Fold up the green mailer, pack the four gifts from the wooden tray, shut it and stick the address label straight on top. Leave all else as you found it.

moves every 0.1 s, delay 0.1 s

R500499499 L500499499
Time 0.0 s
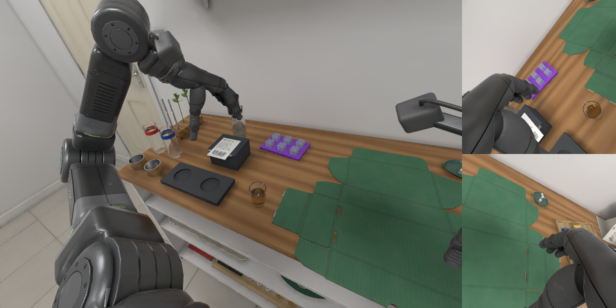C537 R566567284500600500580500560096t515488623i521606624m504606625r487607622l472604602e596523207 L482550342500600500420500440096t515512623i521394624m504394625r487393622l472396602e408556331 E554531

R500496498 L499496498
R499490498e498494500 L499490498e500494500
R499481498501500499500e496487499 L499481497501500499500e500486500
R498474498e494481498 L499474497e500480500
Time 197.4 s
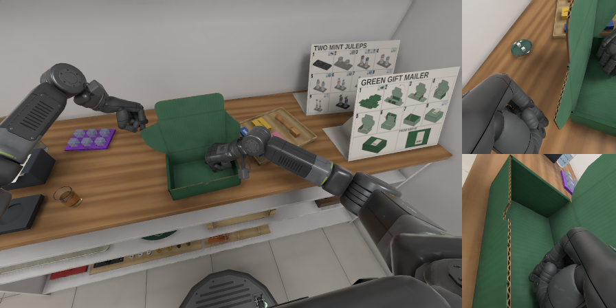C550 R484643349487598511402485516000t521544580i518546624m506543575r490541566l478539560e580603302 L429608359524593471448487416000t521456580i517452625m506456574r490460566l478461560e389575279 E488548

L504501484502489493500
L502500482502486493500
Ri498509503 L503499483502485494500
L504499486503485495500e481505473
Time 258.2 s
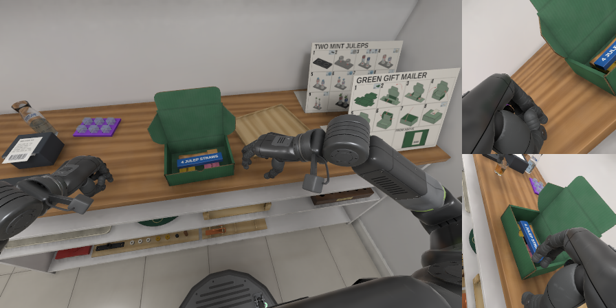C550 R516603322482598510416479549043t515518625i524576626m506576626r490540566l479539559e612594281 L415612317501596526495526404000t521456591i516442627m506457582r490460566l478461560e374598218 E488548

Lt495549525i505460496m501446536
Lt497538506i506475496m501453516
Lt499517498i505488497m501474502
Lt500507498m501489500
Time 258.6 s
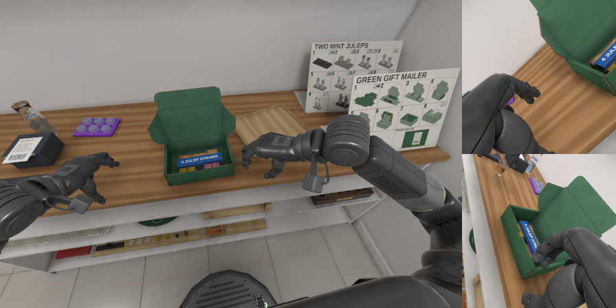C550 R516603322482598510415479549043t515518625i524576626m506576626r490540566l479539559e612594281 L415612317501596526495526404094t515508624i522398626m506400626r490460566l478461560e374598218 E488548

Lt500503499
Lm500499500
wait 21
L504495502500508501500t500489502i500506501m500505500
L507491505501515502500t500484502i500512501m500511500
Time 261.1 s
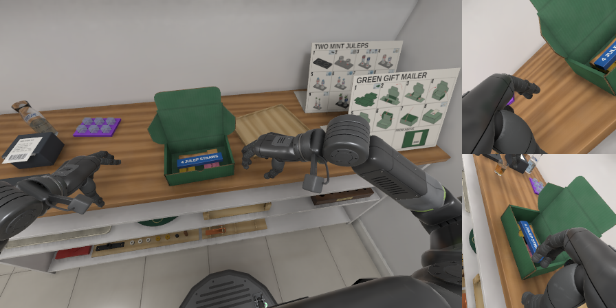C550 R516603322482598510416479549043t515518625i524576626m506576626r490540566l479539559e612594281 L415612317501596526495526404096t515512623i524395624m506394625r490460566l478461560e374598218 E488548

L509489507501520503500t500485501i500511500m500512500
R502500504 L509489506501520503500t500490500i500506499m500512500
R510499520503499500500 L509488506501521503500t500490499i500507499m500512500
R518499539505499500500 L509489507501521502500t500488500i500511500m500512500
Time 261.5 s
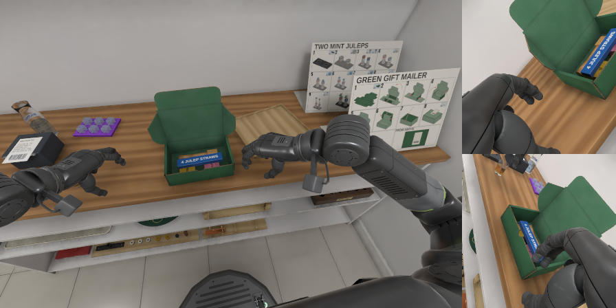C550 R516603322482598510415479549043t515518625i524576626m506576626r490540566l479539559e612594281 L418609319504596526472526408072t515495625i524408626m506408625r490460566l478461560e371593221 E488548

R521499548507497500500 L510489509501520503500t500495500i500511500m500512500
R518498548507496500500 L510490511502520503500t500496500i500506500m500505500
R510496541507492500500 L510490513503520504500t500498500i500505500m500504500
R501494533507489499500 L508490515504520504500t500497500i500504500
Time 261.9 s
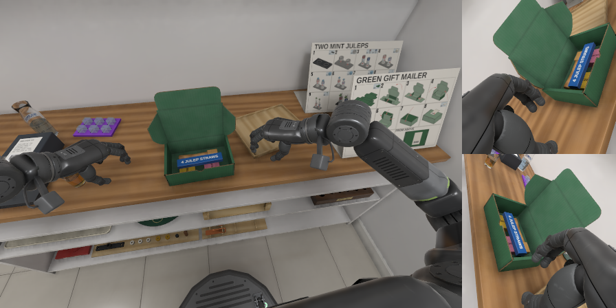C550 R523603339482597517414476544043t515518625i524576626m506576626r490540566l479539559e613591282 L422604322507596527447526420050t515486625i524420626m506422625r490460566l478461560e369590227 E488548

R493493527508485498500 L508490519505520504500t500497500m500503500l500500499
R487492521508483498500 L508490521505519504500t501485498i499508499m500508498r500500498l501499498
R484491519508482498500 L509491522506519505500t500499500i500501500m501500500r500500501l501500500
R483491518508482498500 L509490523506519505500i500498500m500498500r500500501
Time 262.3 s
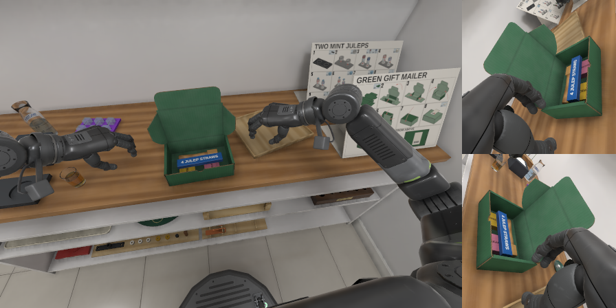C550 R521601350480595523407474525043t515518625i524576626m506576626r490540566l479539559e607592289 L425601329509595530426527438038t516479624i523426625m506426625r490460565l479461559e372591238 E488548

R482490518508481498500 L509490523506519505500l500500501
R482490517508481498500 L509490524506519505500
R483490517508481498500 L509491523506519505500
R483490517508481498500 L508491523507519505500t500501500
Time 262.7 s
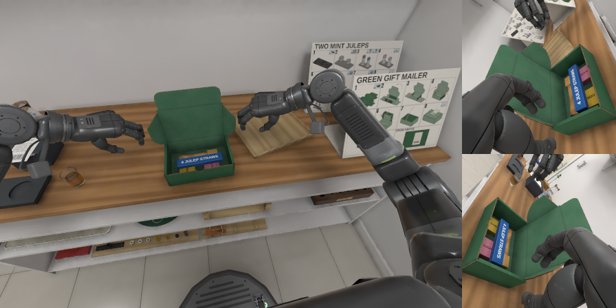C550 R513597358475593528403476495043t515518625i524576626m506576626r490540566l479539559e595591301 L429597340512593535410525465043t515482625i523424625m506424625r490460566l479461560e378591254 E488548

R483490517508481498500 L508490522507519505500
R483490517508481498500 L509489523507519505500
R483491517508481498500 L509490523506518505500
R484490516507482498500 L508491522506517505500
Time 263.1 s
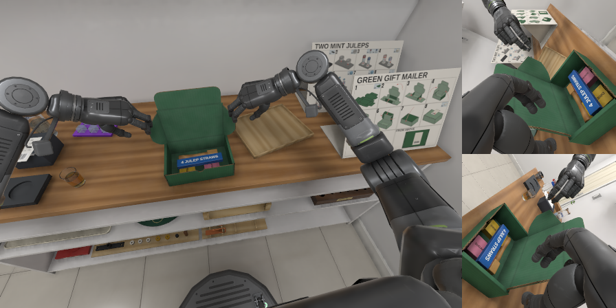C550 R507594365471591530407480471043t515518625i524576626m506576626r490540566l479539559e587589308 L432594348515591539403521488044t515482625i523424625m506424625r490460566l479461560e383589264 E488548

R490493511505488499500 L505493513504512504500
R496496504 L502496504
hold
hold
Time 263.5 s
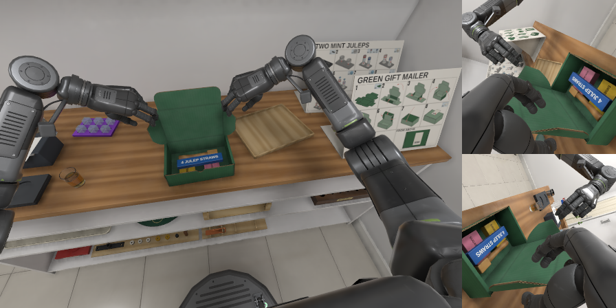C550 R503592369467589531413484454043t515518625i524576626m506576626r490540566l479539559e579585313 L435592354517589541402516506044t515482625i523424625m506424625r490460566l479461560e388585272 E488548

L500499499
hold
hold
L500500499
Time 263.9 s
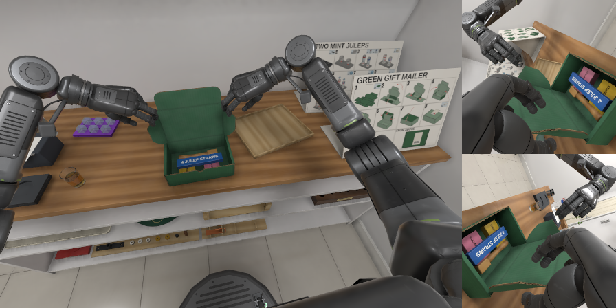C550 R503592369467589531413484454043t515518625i524576626m506576626r490540566l479539559e579585314 L435592354517589541401516506044t515482625i523424625m506424625r490460566l479461560e388585272 E488548

L500500499
hold
hold
hold
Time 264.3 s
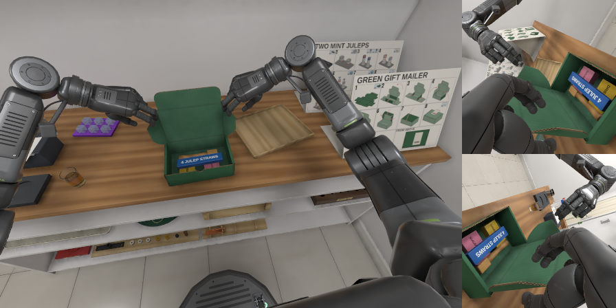C550 R503592369467589531413484454043t515518625i524576626m506576626r490540566l479539559e579585313 L434592354517589541401516506044t515482625i523424625m506424625r490460566l479461560e388585272 E488548

R497508502t500503500i500498500m500498500 L502508503t500498500i500501500
R493517505t500512498i499494499m500494498r500500499l500500499 L504517508t500489498i500505499m500504499r500500499l500500499
R491524507t500503499i500498499m500498499r500500501l500500501 L505524511t500498500i500502500m500502500r499500500l500500499
R491523507t501511498i499494499m500494499r500500499l500500499 L505522511t500494499i500503500m500503500r500500499
R492518504500501500500t500498501i500499501m500500501r500500501l500500501 L505517507500499499500t501484496i499509498m500508498r500500498l500499498
